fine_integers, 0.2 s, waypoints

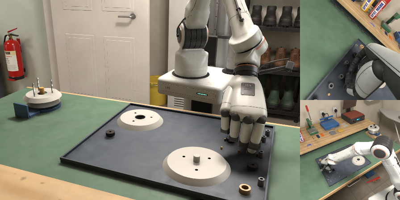R 601 393 836, 0 0 -100, 96 29 0, 0, tips 24 49 154, 26 78 157, 9 62 93, -14 58 84, -31 58 76. Base. Camera 1359 528 1263, -81 -46 -36, -50 87 0
60050,39294,83629,18767,25166,-5,0,2443,4890,15425,2637,7769,15676,935,6185,9312,-1423,5781,8351,-3067,5788,7559,0,0,0

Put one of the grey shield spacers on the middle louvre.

60052,39335,83999,18770,25165,-11,0,2535,5249,15351,2703,7357,15483,933,6297,9107,-1414,5976,8194,-3053,5868,7411,0,2,0
